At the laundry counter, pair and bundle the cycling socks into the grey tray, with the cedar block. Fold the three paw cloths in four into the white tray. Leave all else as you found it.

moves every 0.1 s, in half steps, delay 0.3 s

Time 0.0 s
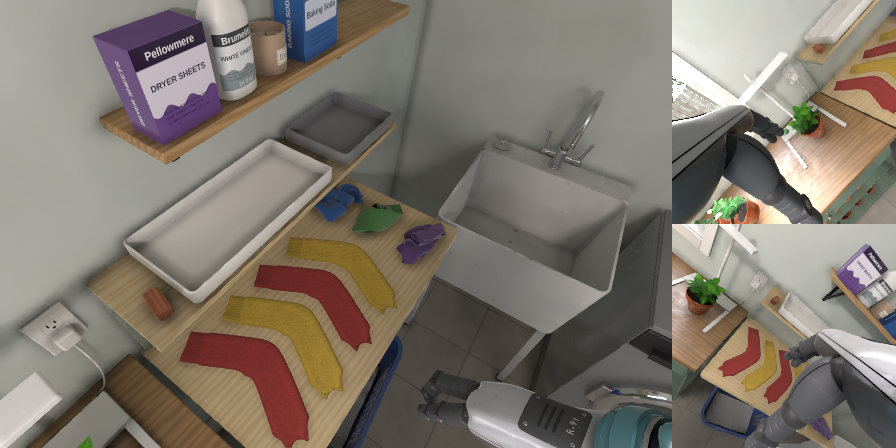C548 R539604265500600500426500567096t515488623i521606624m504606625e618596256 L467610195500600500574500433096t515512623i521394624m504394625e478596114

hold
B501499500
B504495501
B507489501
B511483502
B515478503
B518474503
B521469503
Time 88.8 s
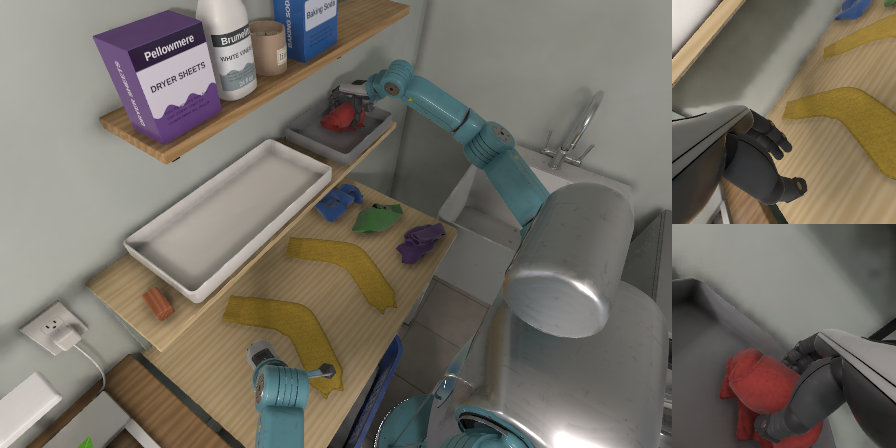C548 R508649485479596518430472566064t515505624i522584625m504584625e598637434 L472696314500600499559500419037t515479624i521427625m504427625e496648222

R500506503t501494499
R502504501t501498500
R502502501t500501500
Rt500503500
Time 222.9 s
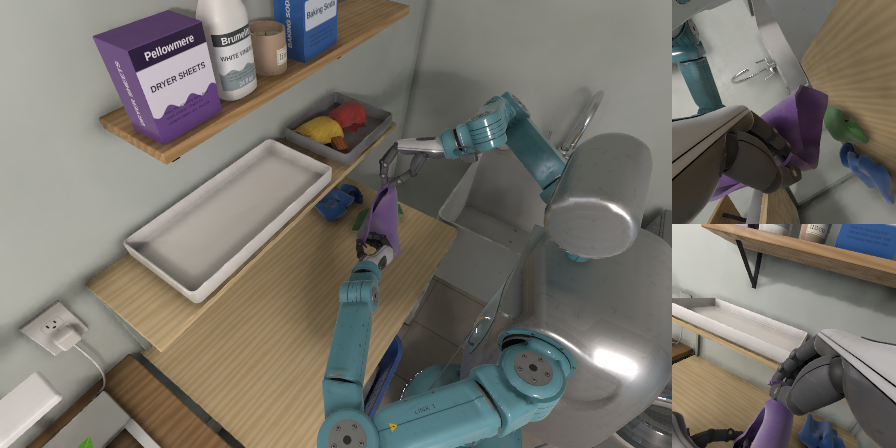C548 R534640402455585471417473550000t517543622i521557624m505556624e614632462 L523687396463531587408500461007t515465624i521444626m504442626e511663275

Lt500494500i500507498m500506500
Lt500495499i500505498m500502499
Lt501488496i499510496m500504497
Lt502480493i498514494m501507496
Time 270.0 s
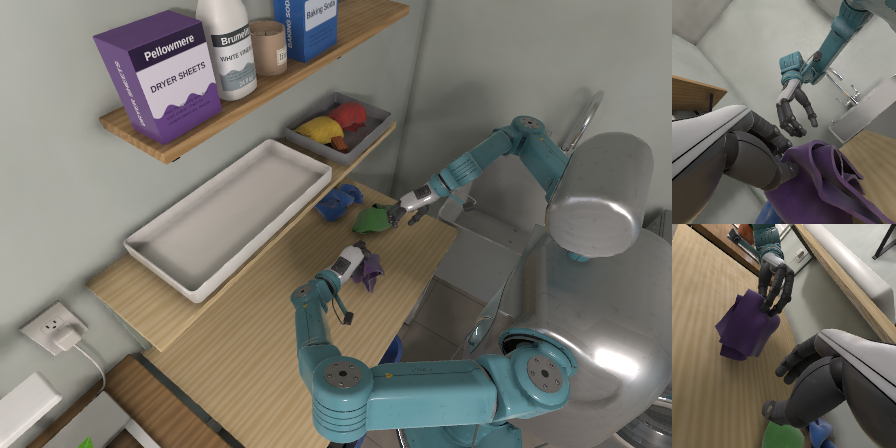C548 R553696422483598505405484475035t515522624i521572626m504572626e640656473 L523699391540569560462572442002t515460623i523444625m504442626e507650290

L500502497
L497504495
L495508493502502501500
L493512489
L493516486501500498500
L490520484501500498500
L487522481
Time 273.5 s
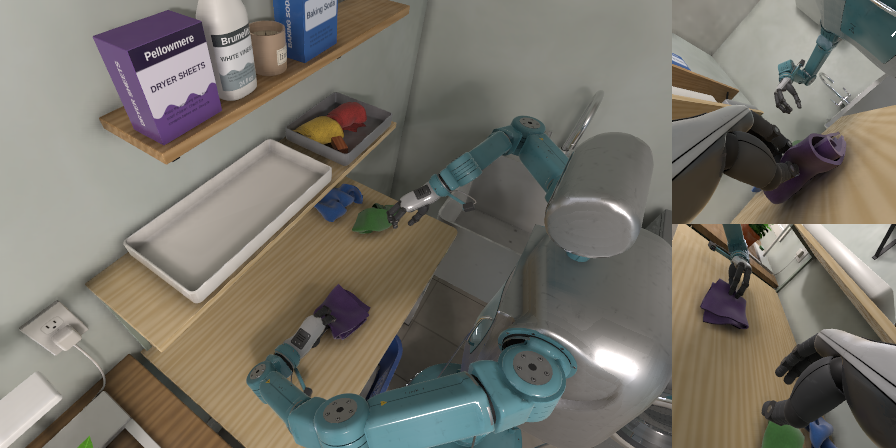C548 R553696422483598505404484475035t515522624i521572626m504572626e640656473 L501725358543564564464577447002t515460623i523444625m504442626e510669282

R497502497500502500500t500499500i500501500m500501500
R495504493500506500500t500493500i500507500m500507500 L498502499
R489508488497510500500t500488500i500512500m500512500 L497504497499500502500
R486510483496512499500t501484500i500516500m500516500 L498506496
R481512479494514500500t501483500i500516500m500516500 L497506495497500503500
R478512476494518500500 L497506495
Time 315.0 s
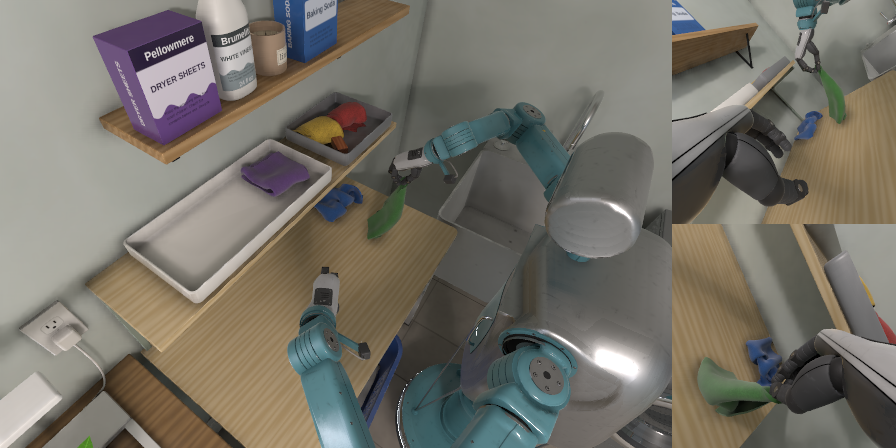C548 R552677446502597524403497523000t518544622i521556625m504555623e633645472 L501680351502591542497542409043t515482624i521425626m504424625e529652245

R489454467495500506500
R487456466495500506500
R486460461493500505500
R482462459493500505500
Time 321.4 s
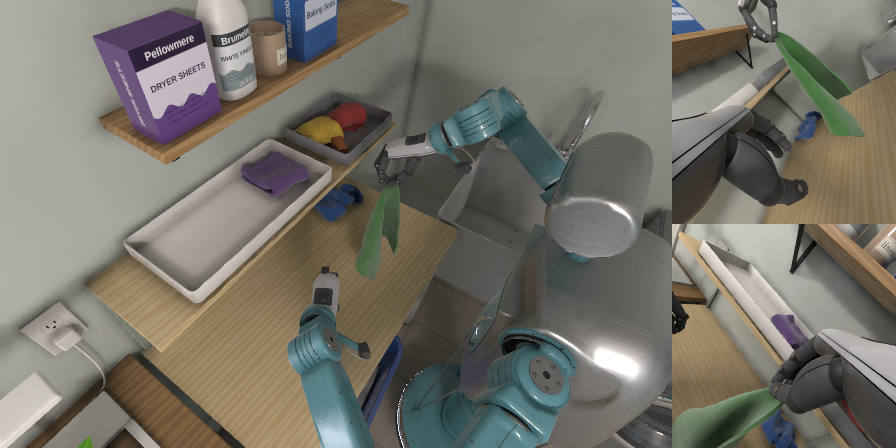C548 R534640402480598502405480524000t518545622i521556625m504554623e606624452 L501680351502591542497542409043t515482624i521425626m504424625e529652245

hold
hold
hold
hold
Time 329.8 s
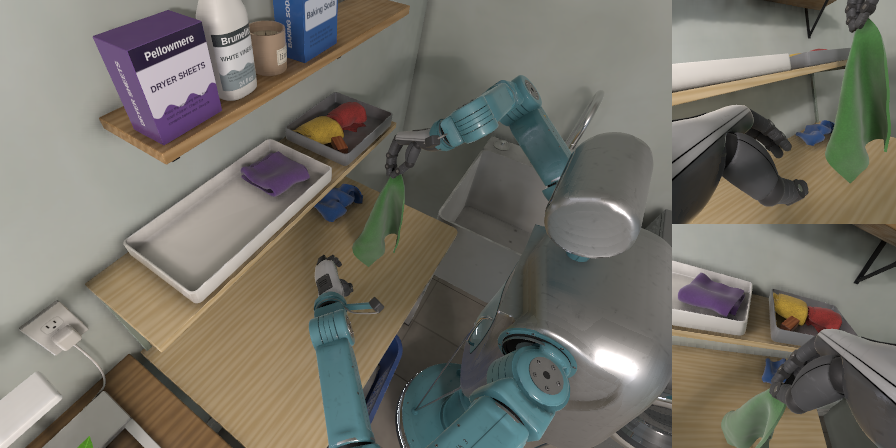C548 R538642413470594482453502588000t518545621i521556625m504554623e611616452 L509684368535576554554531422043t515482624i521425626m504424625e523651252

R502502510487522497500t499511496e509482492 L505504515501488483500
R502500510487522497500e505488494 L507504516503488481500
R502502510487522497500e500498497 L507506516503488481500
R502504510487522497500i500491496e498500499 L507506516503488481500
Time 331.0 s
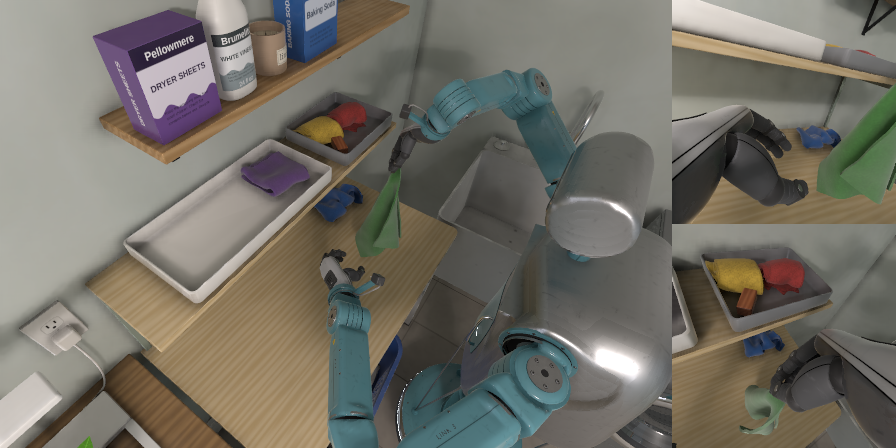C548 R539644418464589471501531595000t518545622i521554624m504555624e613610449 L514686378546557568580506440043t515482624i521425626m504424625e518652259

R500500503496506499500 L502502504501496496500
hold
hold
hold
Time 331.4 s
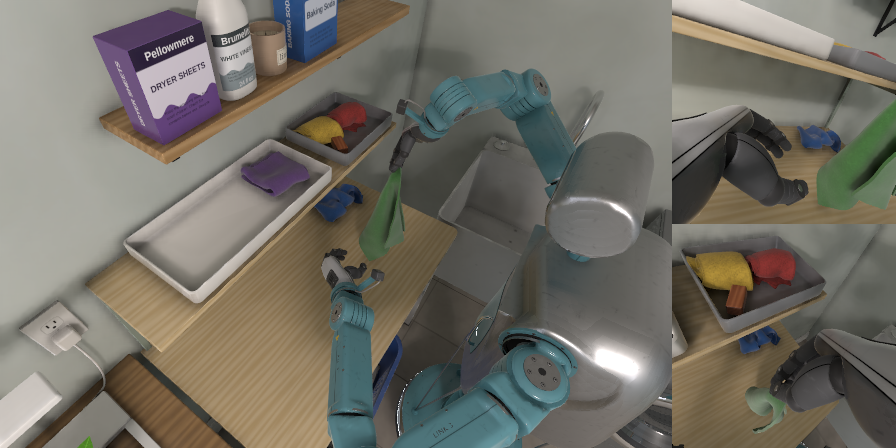C548 R539644419463588469509536593000t518545622i521554624m504555624e613611449 L515687380547553570583501444043t515482624i521425626m504424625e517654261

hold
hold
hold
hold
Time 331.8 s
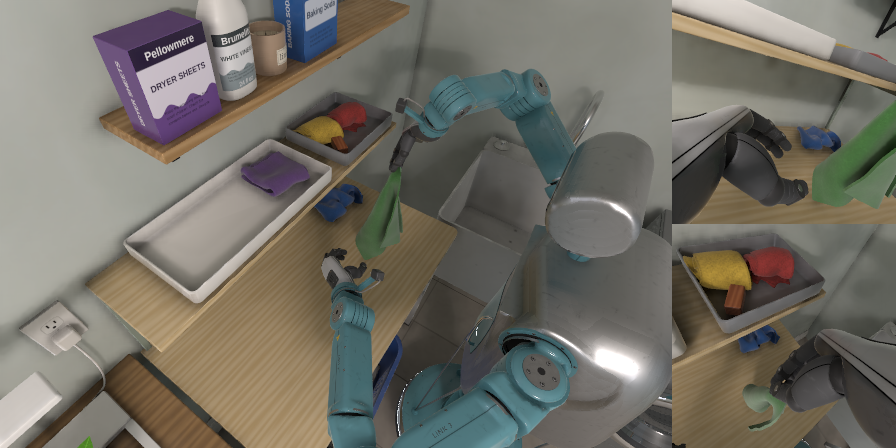C548 R539644419463587469510537592000t518545622i521554624m504555624e613611449 L515687381547553571583500445043t515482624i521425626m504424625e517655261

hold
hold
hold
hold
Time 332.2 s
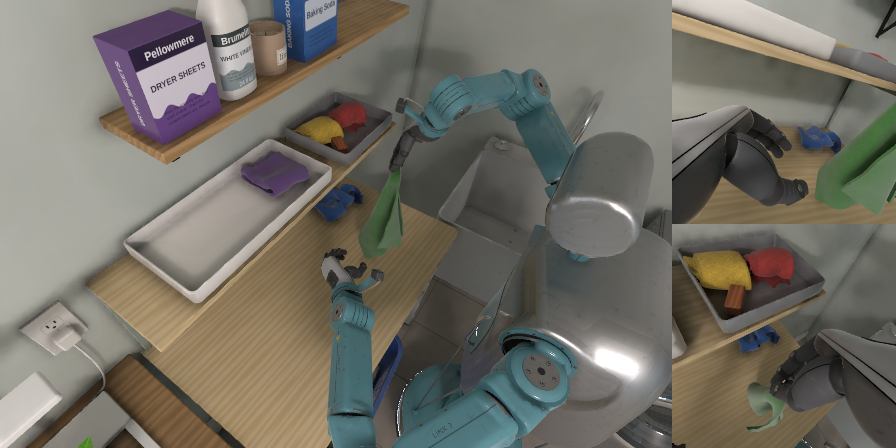C548 R539644419463587469510537592000t518545622i521554624m504555624e613611449 L515687380547553571583500445043t515482624i521425626m504424625e517655261

hold
hold
hold
hold
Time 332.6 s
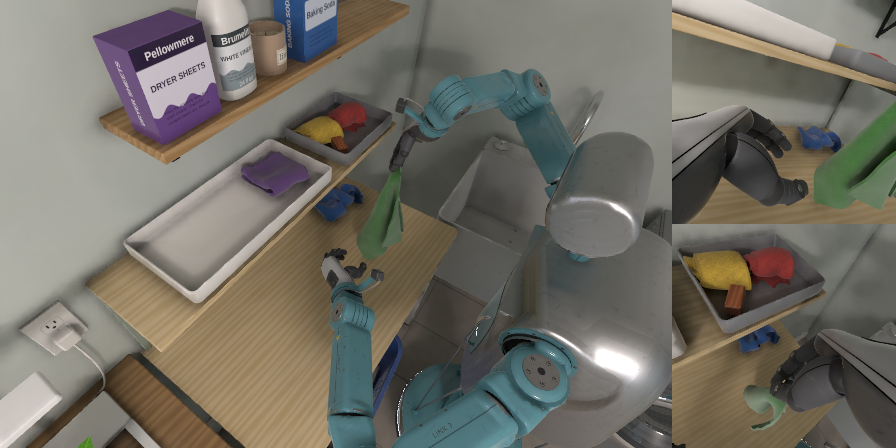C548 R539644419463587469510537592000t518545622i521554624m504555624e613611449 L515687380547553571583501445043t515482624i521425626m504424625e517655261

hold
hold
hold
hold
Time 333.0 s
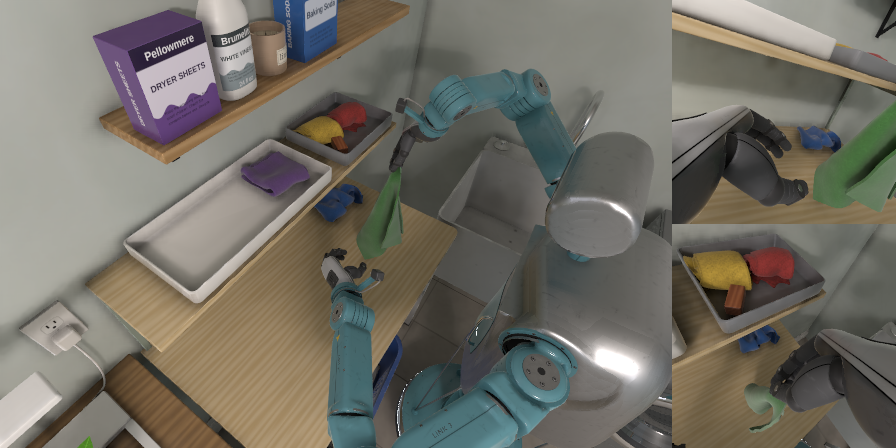C548 R539644419463587469510537592000t518545622i521554624m504555624e613611449 L515687380547553571583501445043t515482624i521425626m504424625e517655261

hold
hold
hold
hold
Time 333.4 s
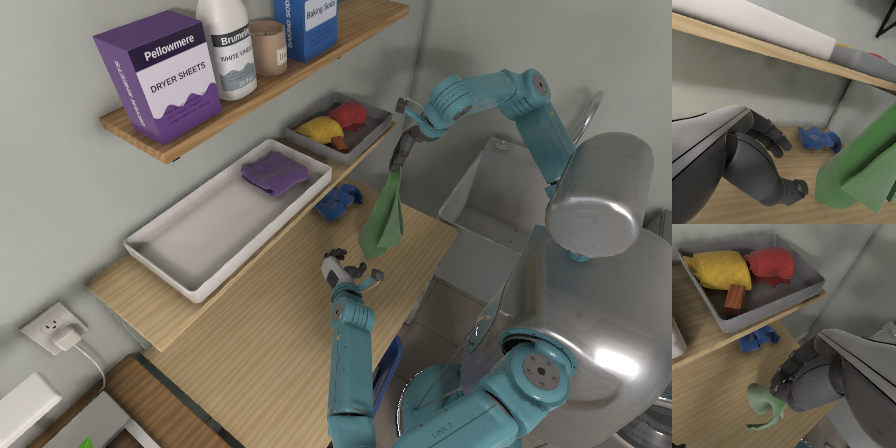C548 R539644419463587469510537592000t518545622i521554624m504555624e613611449 L515687380547553571583501445043t515482624i521425626m504424625e517655261

hold
hold
hold
hold
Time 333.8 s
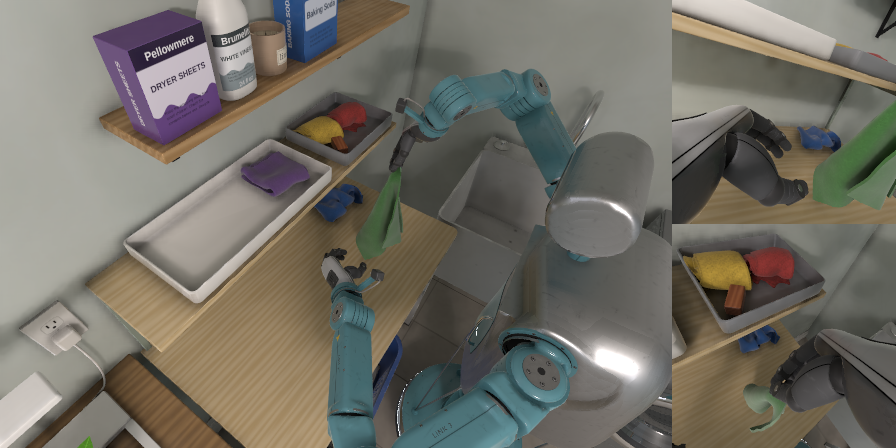C548 R539644419463587469510537592000t518545622i521554624m504555624e613611449 L515687380547553571583501445043t515482624i521425626m504424625e517655261

hold
hold
hold
hold
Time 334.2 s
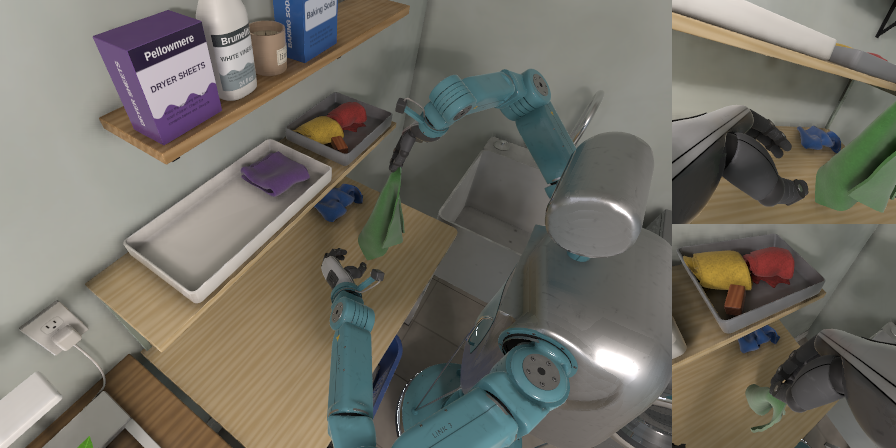C548 R539644419463587469510537592000t518545622i521554624m504555624e613611449 L515687380547553571583501445043t515482624i521425626m504424625e517655261

hold
hold
hold
hold
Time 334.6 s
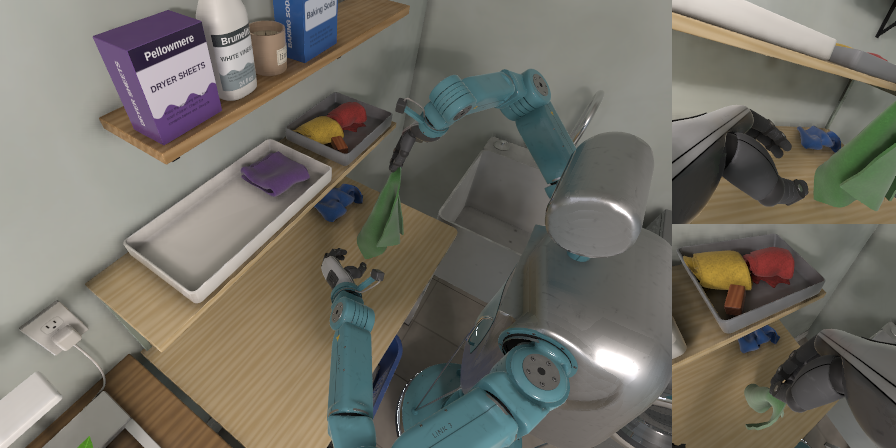C548 R539644419463587469510537592000t518545622i521554624m504555624e613611449 L515687380547553571583501445043t515482624i521425626m504424625e517655261

hold
hold
hold
hold
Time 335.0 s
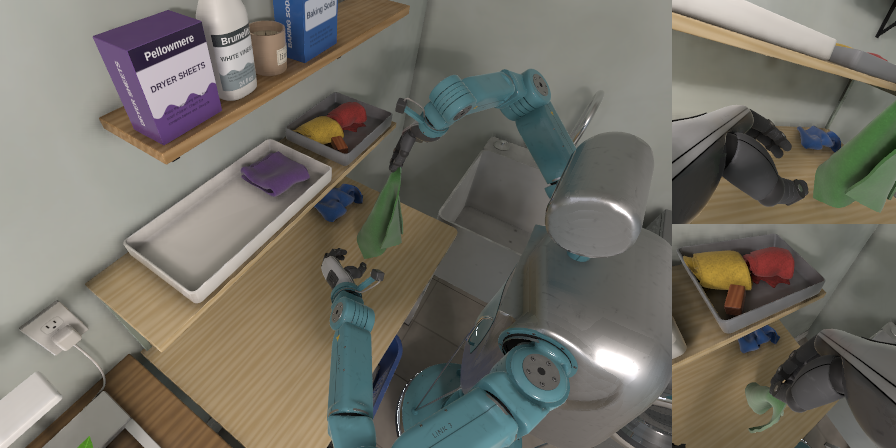C548 R539644419463587469510537592000t518545622i521554624m504555624e613611449 L515687380547553571583501445043t515482624i521425626m504424625e517655261

hold
hold
hold
hold
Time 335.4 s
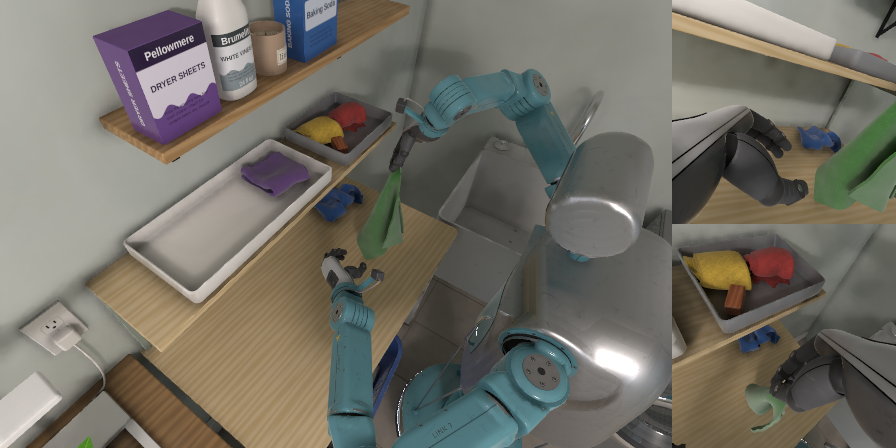C548 R539644419463587469510537592000t518545622i521554624m504555624e613611449 L515687380547553571583501445043t515482624i521425626m504424625e517655261

hold
hold
hold
hold
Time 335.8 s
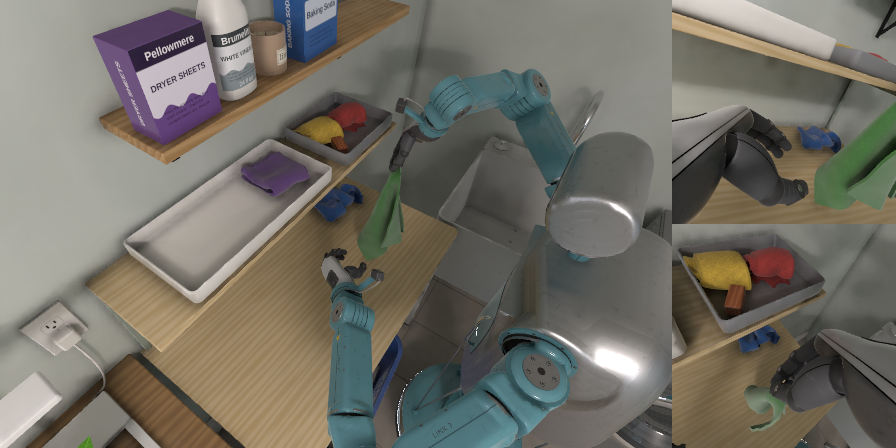C548 R539644419463587469510537592000t518545622i521554624m504555624e613611449 L515687380547553571583501445043t515482624i521425626m504424625e517655261

hold
hold
hold
hold
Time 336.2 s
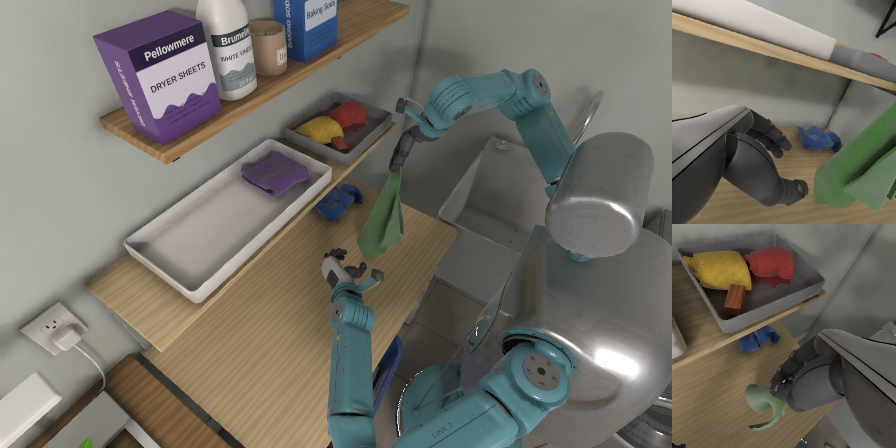C548 R539644419463587469510537592000t518545622i521554624m504555624e613611449 L515687380547553571583501445043t515482624i521425626m504424625e517655261

hold
L505502504500502500500t500499500i500502500m500501500
L508504509500504500500t500495500i500506500m500505500
L514506517500508500500
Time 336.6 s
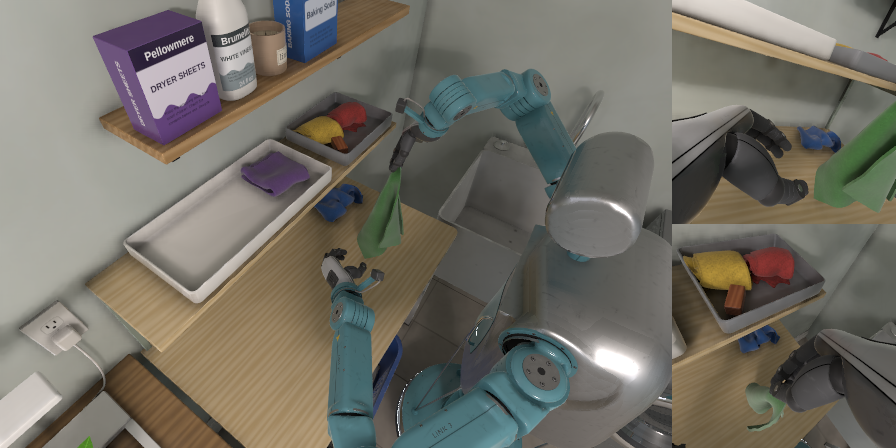C548 R539644419463587469510537592000t518545622i521554624m504555624e613611449 L515687380547553571583501445043t515482624i521425626m504424625e517655261

L520510522500512500500t500495500i500506500m500505500
L525512529500514500500t500496500m500504500e483492535
L528512535500514500500t500498500m500501500
L530512536499516502500t500491498i500506498m500503499
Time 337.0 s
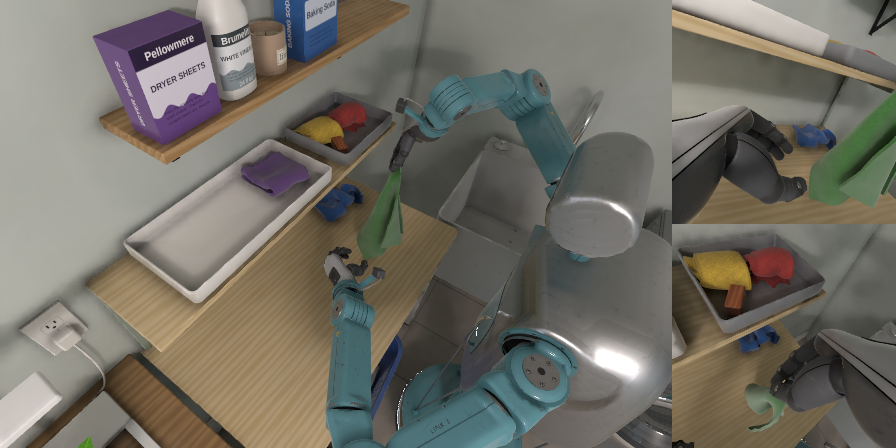C548 R539644419463587469510537592000t518545622i521554624m504555624e613611449 L517688383550553569581501441034t515478624i521430626m504429625e516655263

L531514534499516502500t500499500i500501500m499500500
L528514535500516500500t500495499i500503499m500502500
L530514533500514500500t500503501i500497501m500500501
L527512530502512501500
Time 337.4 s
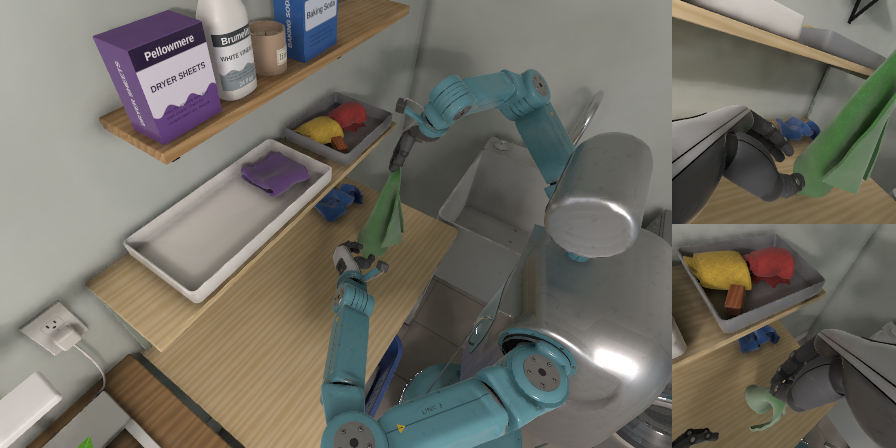C548 R539644419463587469510537592000t518545622i521554624m504555624e613611449 L524691390557553562573501432023t515472624i521436625m504432625e512653271

L525514526500508500500
L523512522500504500500
L521510518
L520510517
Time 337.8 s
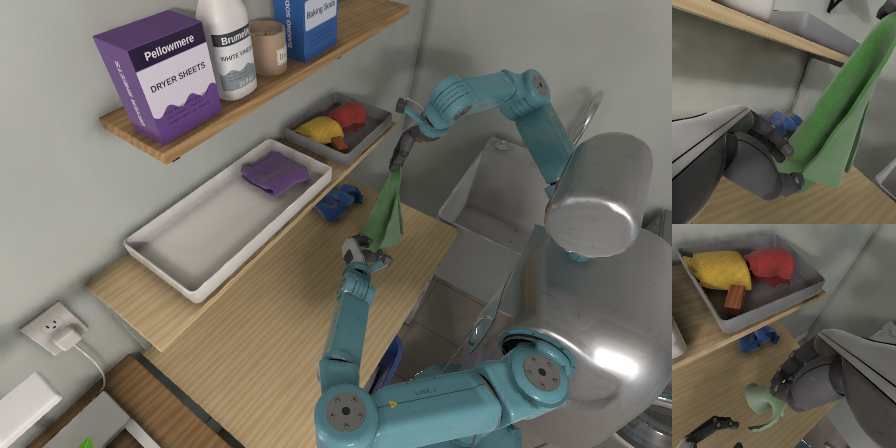C548 R539644420463587469510537592000t518545622i521554624m504555624e613611449 L530694397563553556566501425026t515473624i521433626m504432626e509653280

L518510516
L515508513
L514506512
L511506509
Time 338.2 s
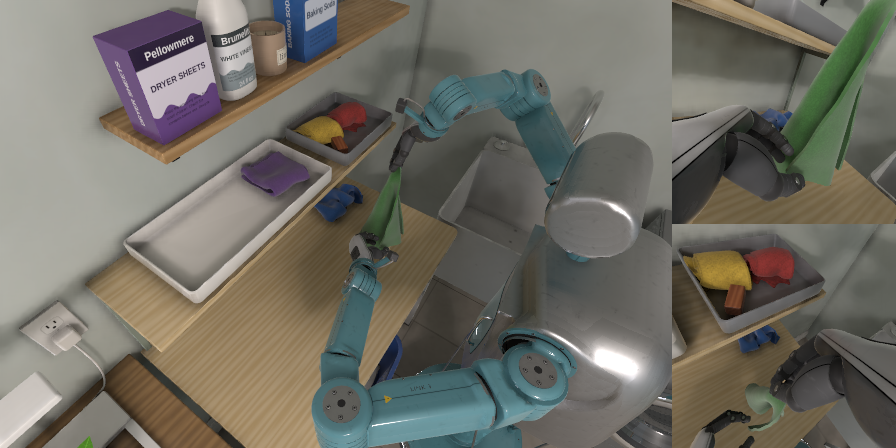C548 R539644419463587469510537592000t518545622i521554624m504555624e613611449 L535696401564553556565501424026t515474624i521433626m504432626e508659285

L506504505
hold
hold
hold
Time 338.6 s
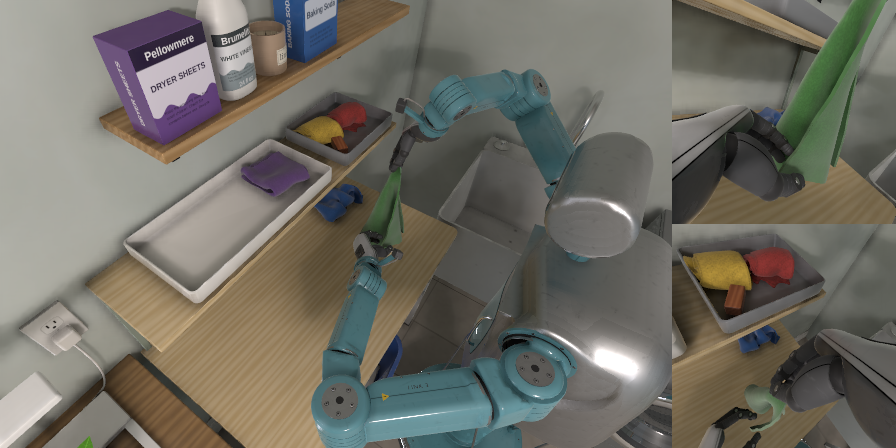C548 R539644419463587469510537592000t518545622i521554624m504555624e613611449 L537697403564553556565501424026t515474624i521433626m504432626e508663287

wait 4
Lt500498500i500503500m500503500
Li500502500m500501500
Lt500492499i500506499m500503499
Lt500496500i500503500m500504500
Lt500495499i500504499m500503499
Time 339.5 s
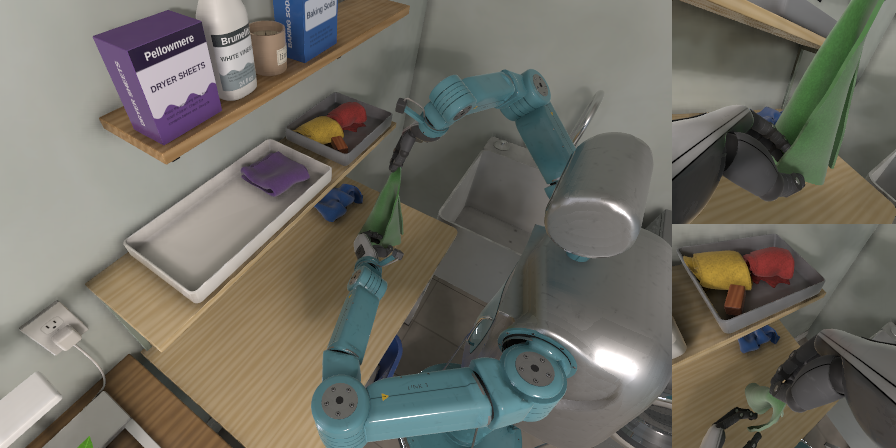C548 R539644419463587469510537592000t518545622i521554624m504555624e613611449 L538698403564553556565501424026t515474624i521433626m504433626e508664287

Lt500501500i500499500m500501500
Lt499500500i500501500m500502500
Lt500498500i500503500m500504500
Lm500505500
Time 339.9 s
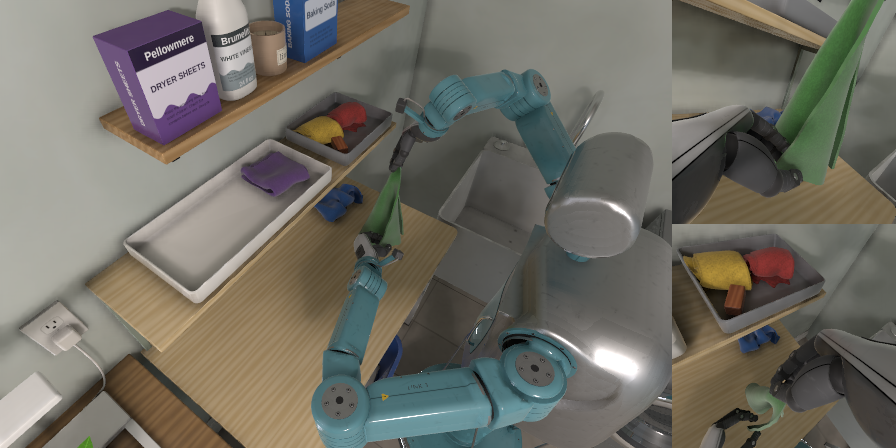C548 R539644419463587469510537592000t518545622i521554624m504555624e613611449 L538698403564553556565501424015t516468624i521439625m504437625e508664287

Lt500499500i500501500m500501500
Lt500495499i500503499m500501499
Lt500499500i500501500m500501500
Lt500497499i500503499m500502499
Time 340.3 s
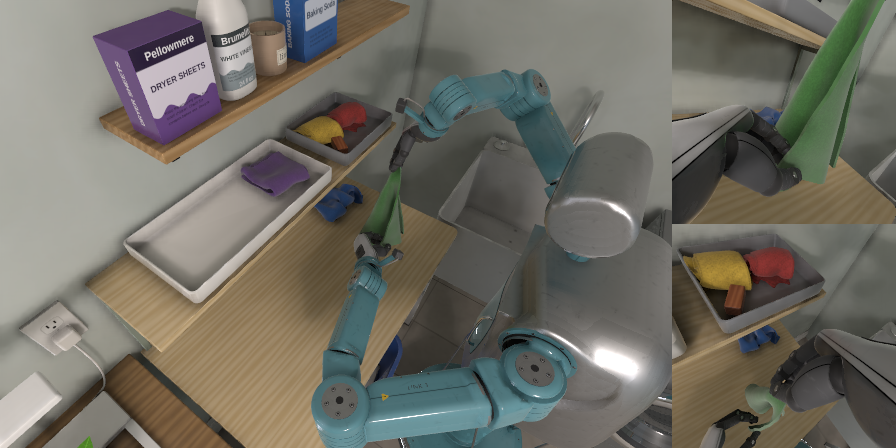C548 R539644419463587469510537592000t518545622i521554624m504555624e613611449 L538698403564553556565501424010t515466624i521441625m504441625e508664287

Lt501491497i500506498m500504499
Lt501487495i500509497m500505498
Lt501486495i499509497m500505498
hold
Lt502486495i499509496m500503499
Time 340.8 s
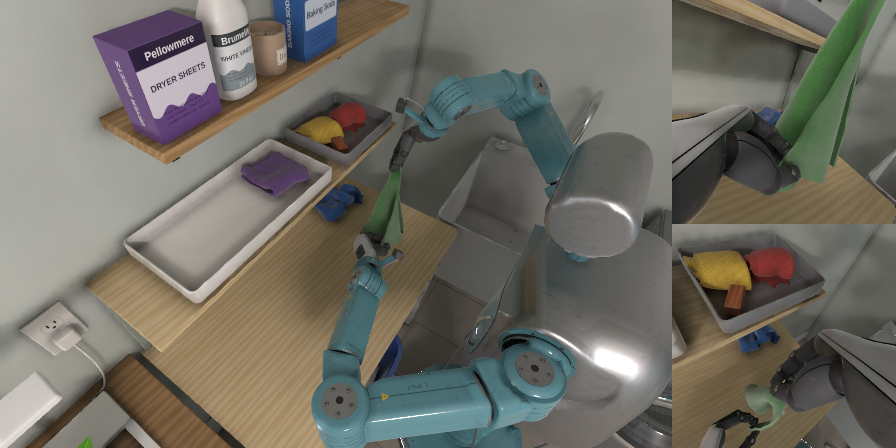C548 R539644419463587469510537592000t518545622i521554624m504555624e613611449 L538698403564553556565501424004t516462623i521444624m504443624e508664287

Lt502486495i500510496
hold
Li499511496m500503499
Lt502486495i499511496
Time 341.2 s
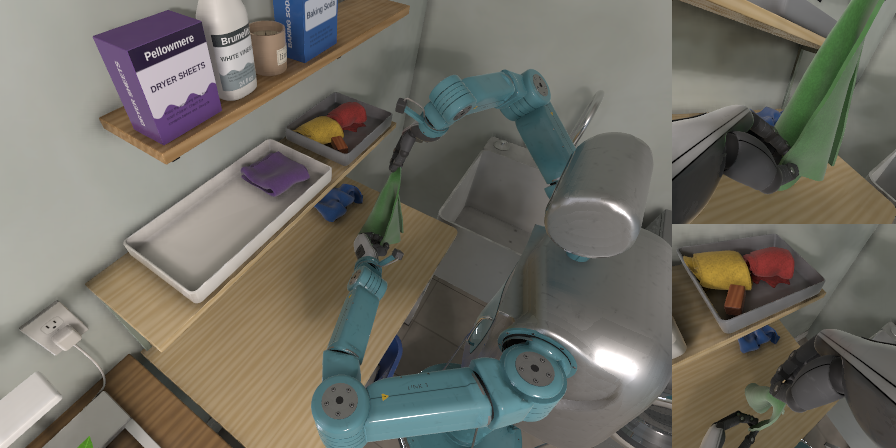C548 R539644419463587469510537592000t518545622i521554624m504555624e613611449 L538698403564553556565501424000t515460623i521444624m504447623e508664287

hold
Li500512496
Lm500503499
Lt502485494
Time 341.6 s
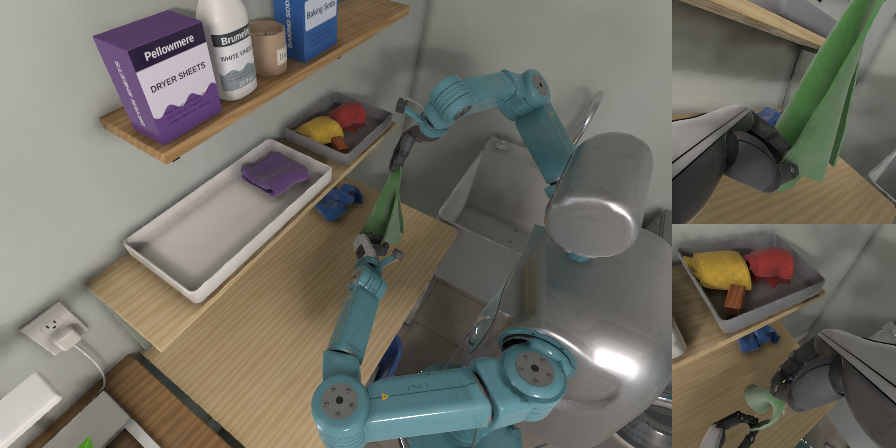C548 R539644419463587469510537592000t518545622i521554624m504555624e613611449 L538698403564553556565501424000t515460623i521444625m504447623e508664287

hold
Li498512495m501503499
hold
hold
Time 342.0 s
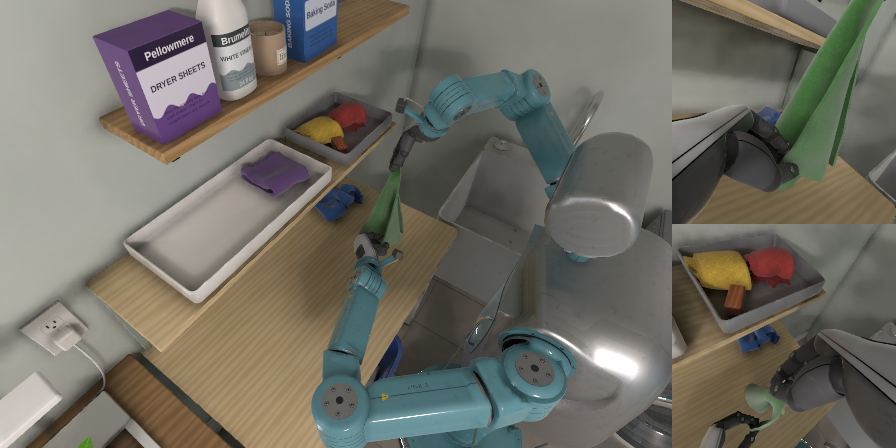C548 R539644419463587469510537592000t518545622i521554624m504555624e613611449 L538698403564553556565501424000t515460623i522445625m504448623e508664287

Lm500503499
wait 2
R500502500 L497498497499500502500
L494496492497500503500
R500504500 L487490484495498506500
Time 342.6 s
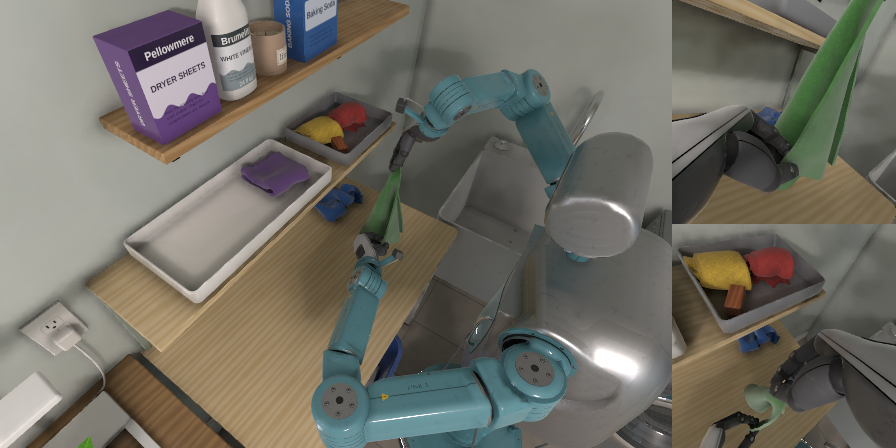C548 R539644419463587469510537592000t518545622i521554624m504555624e613611449 L538698403564553556565501424000t515460623i521445625m505448624e508664287

R500506500 L481486476492496509500
R500510500 L476480469491494513500
R500512500 L473478464489494517500e505454470
R501512498499502502500 L471476463487494518500
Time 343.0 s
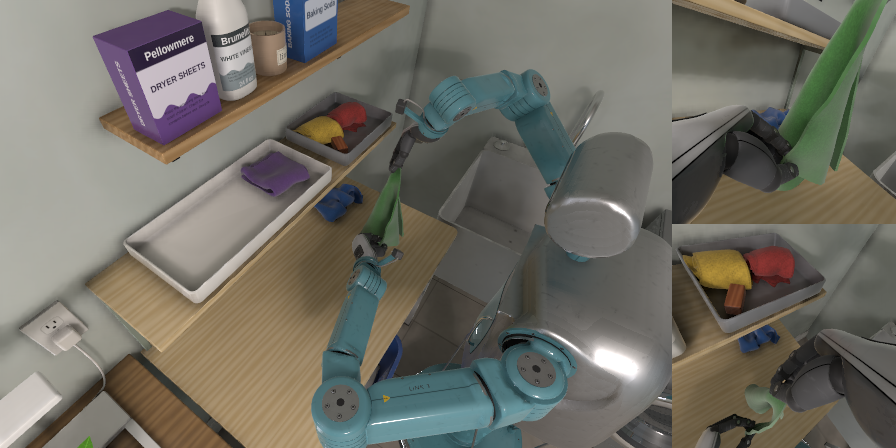C548 R539645419463587469510537592000t518545622i521554624m504555624e613611449 L535696401561557555566501425000t515460623i521445625m504448624e508661286

R500514497 L471474463487492518500
R498516496 L471472463486492517500
R497516495 L470472464486494517500
R497518495500502500500 L470472467487494518500
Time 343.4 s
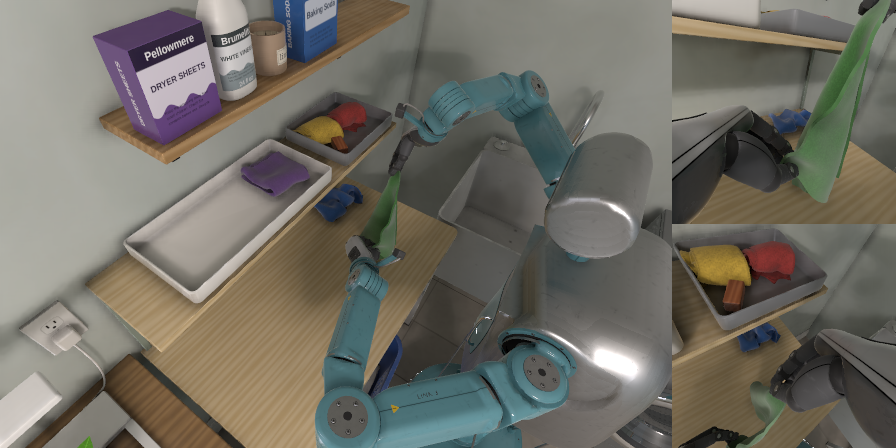C548 R539647419462587469510537592000t518545622i521554624m504555624e613613450 L529692393551568553570504428000t515460623i521445625m504448624e509653280

R497518495499502502500 L473470467487494518500
R496518492 L473468467487494518500e511466481
R495520490 L472466468486492520500
R495522488499502502500 L473466470486492520500
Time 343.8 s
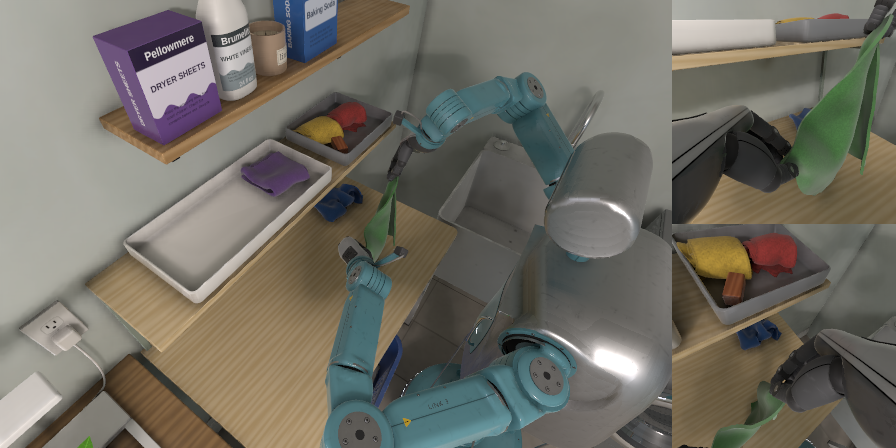C548 R538651418461587469511538592000t518545622i521554624m504555624e612614450 L522686385538579548573506432000t515460623i521445625m504448624e512646273

R493522486 L473466470484492518500
R492522485 L472464471484492518500
R492524485 L474464472486492520500
R491526482499502502500 L475462474486492520500
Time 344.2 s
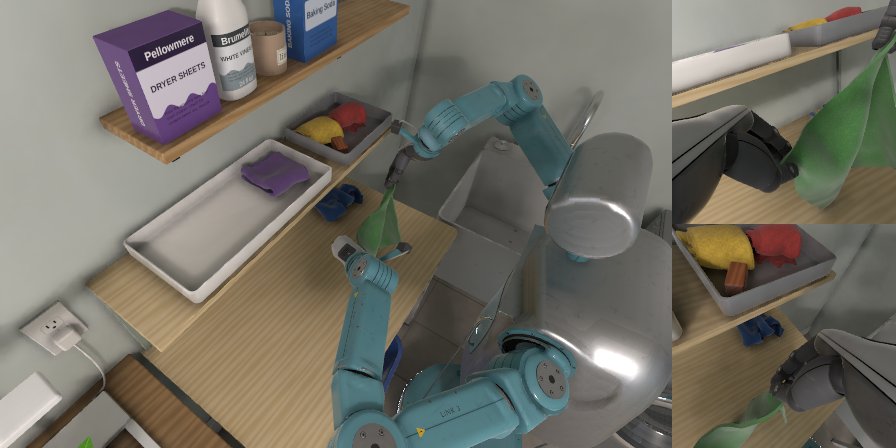C548 R537655416460586469512539592000t518545622i521554624m504555624e611615450 L516679378524588541575510435000t515460623i521445625m504448624e514640269

R490526481 L475462474485492521500
R490524481e486500488 L477464478486492520500
R489520482 L481470482489494517500
R493514486 L486478486490496512500
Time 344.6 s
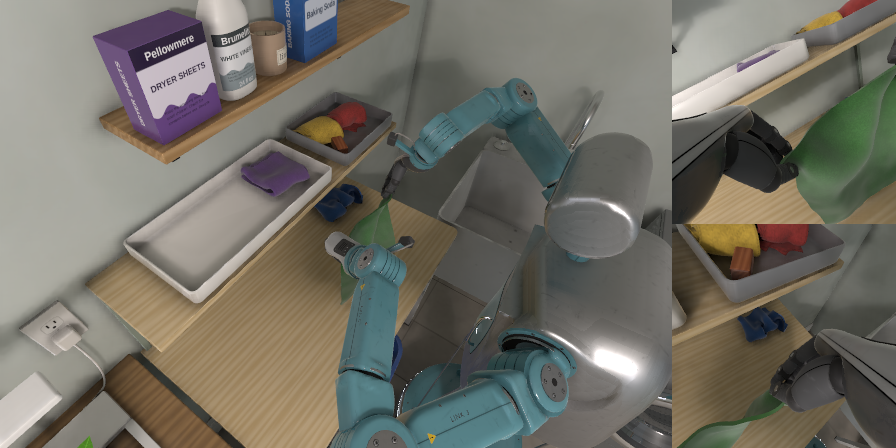C548 R535661412459586469512539591000t518545622i521554624m504555624e608617449 L509671371508594532578514438000t515460623i521445625m504448624e516635267

R496510492500502500500 L491484492494496508500
R497506497 L495490496496498505500
Lt503484494
hold
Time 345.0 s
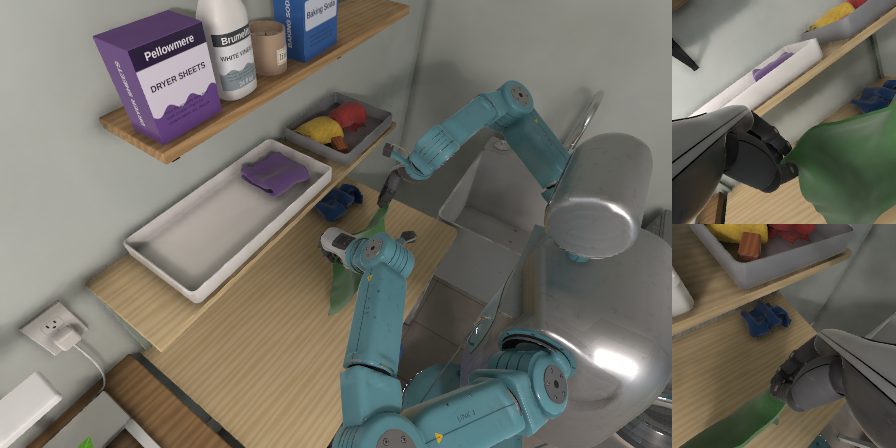C548 R534665409459586469512539591000t518545622i521554624m504555624e605618447 L505666367497597525578518440000t515460623i521445625m504448624e517631267

hold
Lm500504498
hold
hold
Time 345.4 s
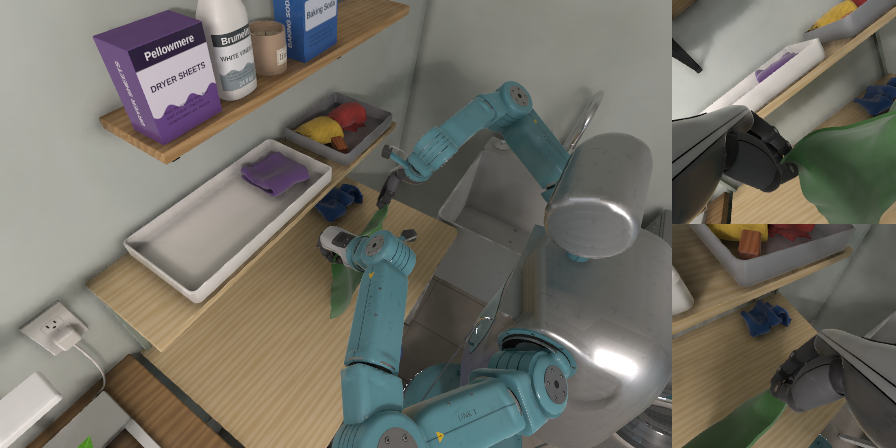C548 R533665409459586469513539591000t517545622i521554624m504555624e604618447 L505665367495597523578518441000t515460623i521445625m504448624e518630268

hold
hold
hold
hold
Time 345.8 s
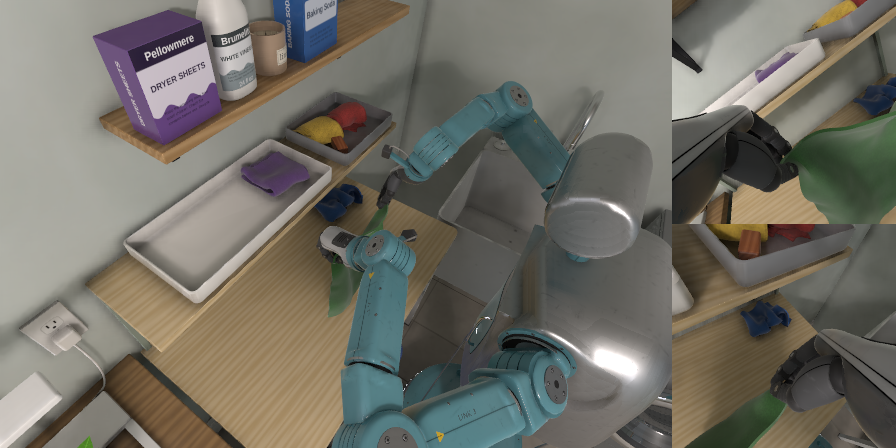C548 R533665409459586469513539591000t517545622i521554624m504555624e604618447 L505665367495597523578518440000t514460623i521445625m504448624e518630268

hold
hold
hold
hold
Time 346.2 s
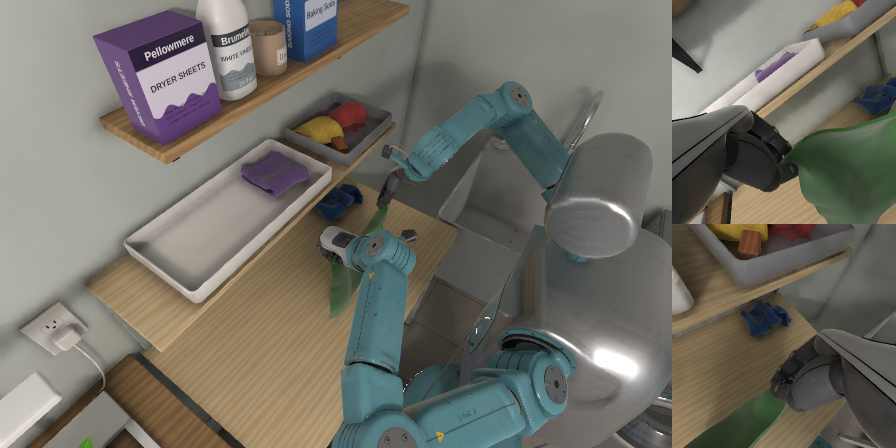C548 R533665409459586469513539591000t517545622i521554624m504555624e604618447 L505665367495597523578518440000t514460623i521445625m504448624e517630268

hold
hold
hold
hold
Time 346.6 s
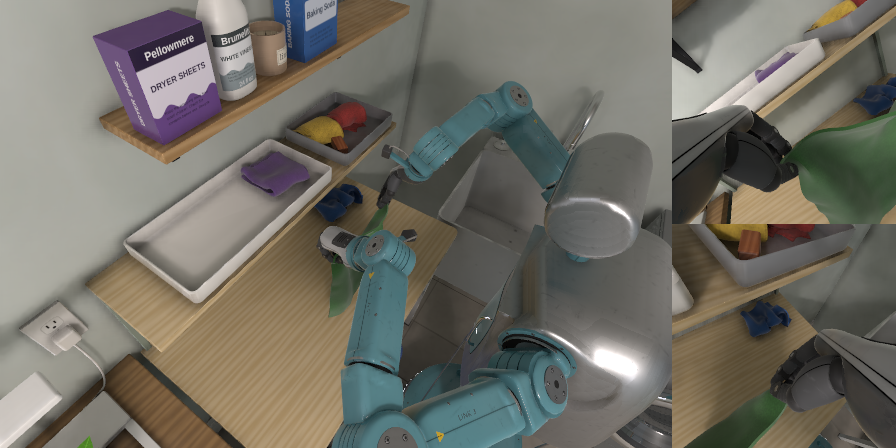C548 R533665409459586469513539591000t517545622i521554624m504555624e604618447 L505665367495597523578518440000t514460623i521445625m504448624e517630268

hold
hold
hold
hold
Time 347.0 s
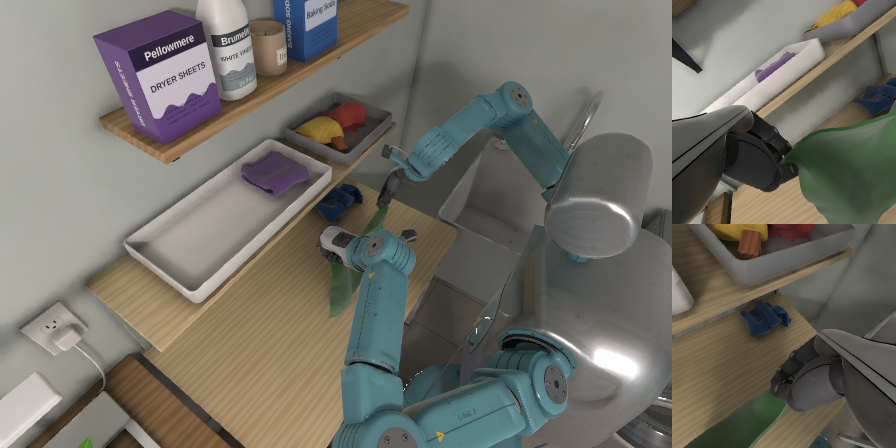C548 R533665409459586469513539591000t517545622i521554624m504555624e604618447 L505665367495597523578518440000t514460623i521445625m504448624e518630268

hold
hold
hold
hold
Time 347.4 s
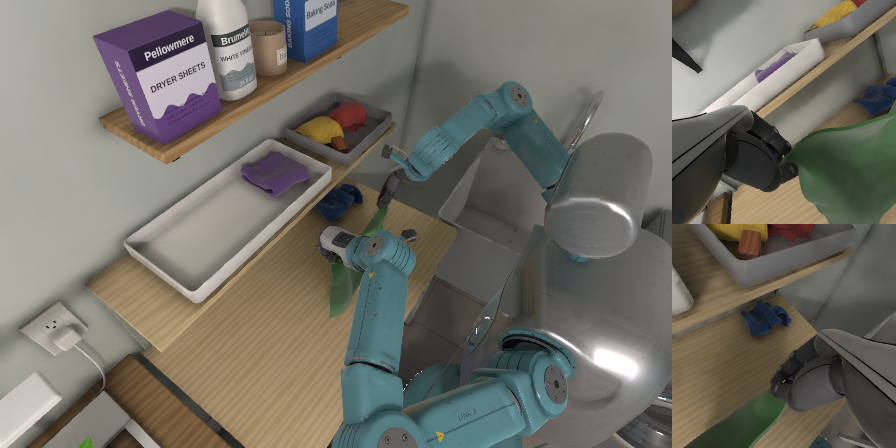C548 R533665409459586469513539591000t517545622i521554624m504555624e604618447 L505665367495597523578518440000t514460623i521445625m504448624e518630268

hold
hold
hold
hold
hold
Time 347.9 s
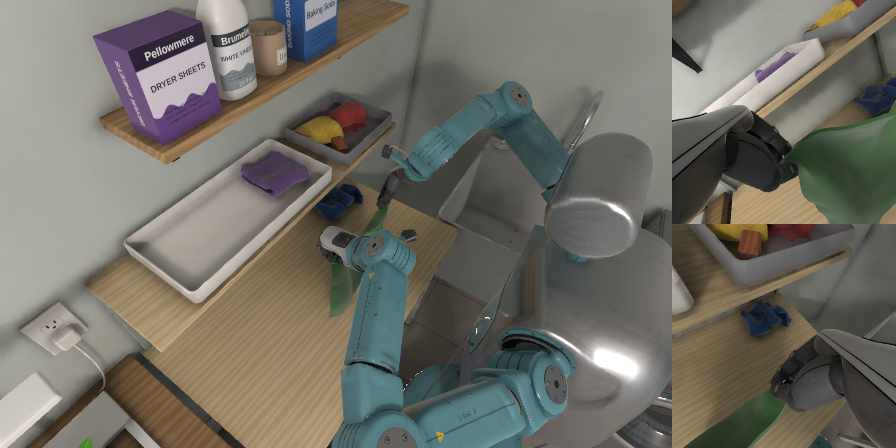C548 R533665409459586469513539591000t517545622i521554624m504555624e604618447 L505665367495597523578518440000t514460623i521445625m504448624e518630268

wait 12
R505502497 L504502498500502500500
R511504493 L511506493500504500500
R520508488 L519510487501508498500
R527512484499500502500 L527512481500512497500
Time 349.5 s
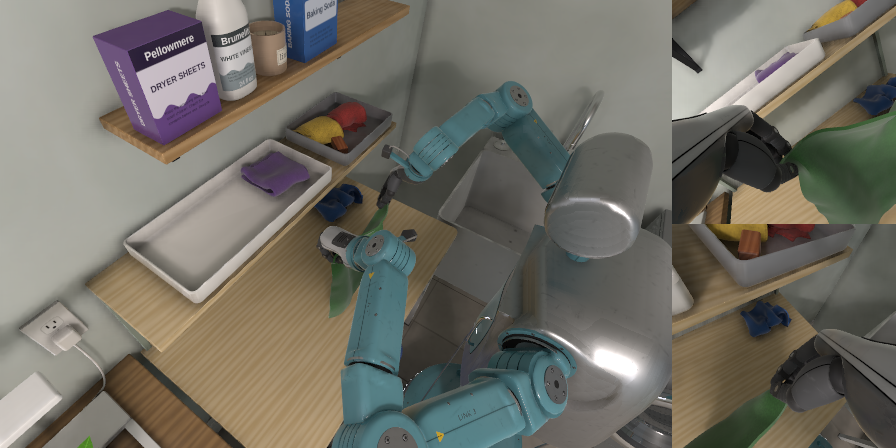C548 R533665409459586469513539591000t517545622i521554624m504555624e604618447 L505665367495597523578518440000t514460623i521445625m504448624e518630268

R535516480 L534514476500514497500e513512469
R539518478 L535518474500516497500e515514463
R535518480 L532520478500516497500
R526520485500500500500 L524522481500514497500
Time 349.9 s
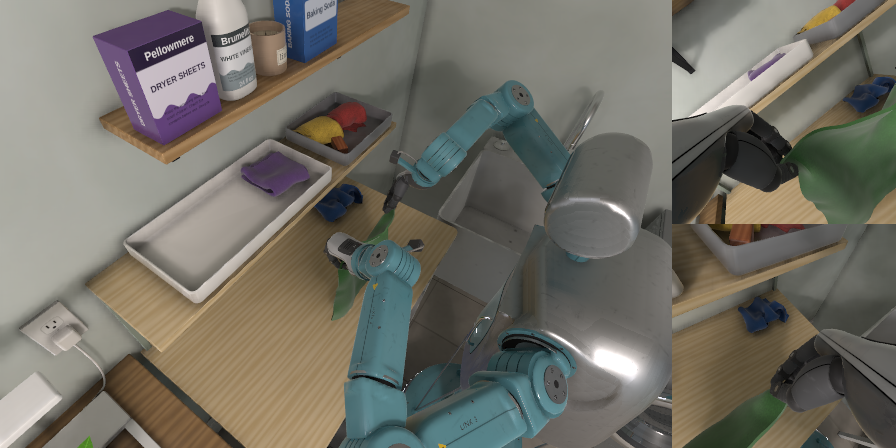C548 R538667406458585469513540591000t517545622i521554624m504555624e605618448 L510667364498597524574517435000t515460623i521445625m504448624e518633264

R511524493 L509524492500508500500
R499526502500500500500 L499526502500504500500
R487528510502500501500 L488528508502502501500
R480528514502502501500 L478528513
